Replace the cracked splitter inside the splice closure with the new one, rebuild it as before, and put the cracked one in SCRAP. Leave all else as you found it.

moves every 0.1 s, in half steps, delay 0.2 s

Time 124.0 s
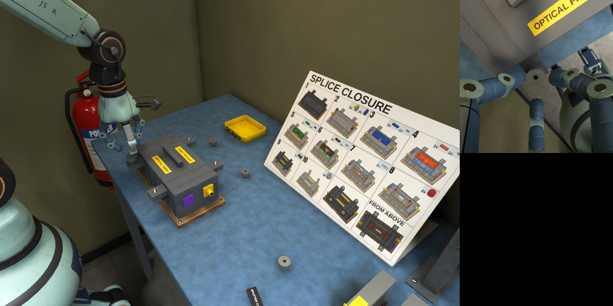C537 R432607402500600500453500412034t500475647i522512646m479513646e390487352

R500514500
hold
hold
R499502502t500505500i496498500m503498500
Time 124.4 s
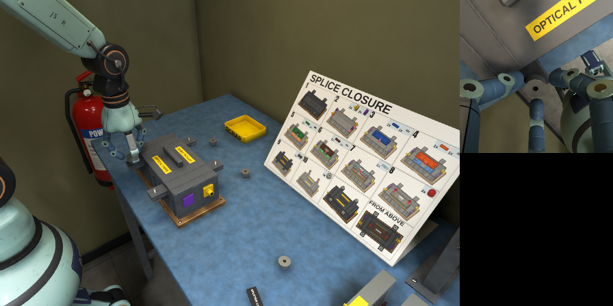C537 R432613402500600500453500412034t500475647i522512646m479513646e393488356

R501504503
Rt500505500i496498500m503498500
Rt500505500i496498500m503498500
Rt500505500i496498500m503498500
R500500500502494501500t500505500i496498500m499500500
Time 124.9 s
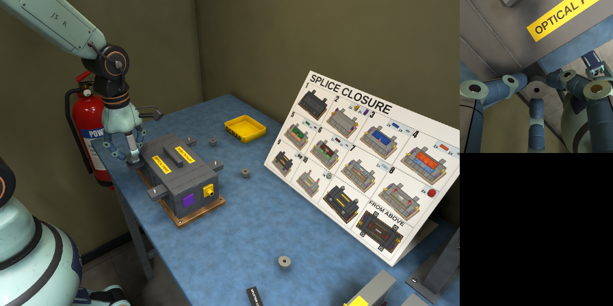C537 R432613403500600500453500412026t500480647i518510646m481511646e393488356

R500500500502454501500t500503499i497498499m503498499
R500500500500412500500t500506497i492495496m508495496
R498500499500394500500t500508495i490494494m512494494
R498500499501390498500t500509495m513494494
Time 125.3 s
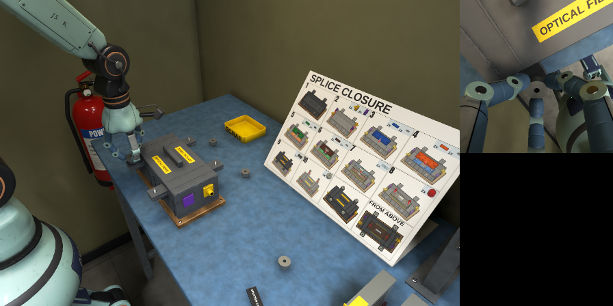C537 R432613403500600500467500406022t500483647i516510647m481510647e393488356

R498500499501390498500t500510495i489495494m514494494
R499498497500388500500i489495494
R499498497500388500500
R501500498500390500500
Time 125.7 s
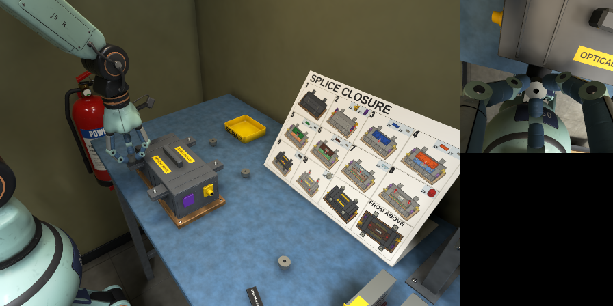C537 R432613403501600500546500411019t500483646i515508646m483509646e393488356

R501498498500388500500t500511495
R502498497500388500500
R502500497500392500500
R504498498500388500500
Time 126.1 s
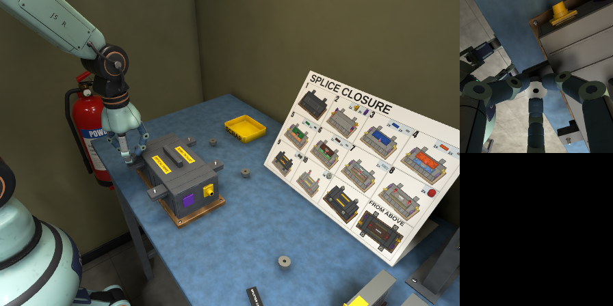C537 R432613403500600500597500476019t500483646i515507646m483509646e393488356

R504498498500388500500
R503498499500390500500
R504498500500392500500i487497494m511493494
R504498500501390498500
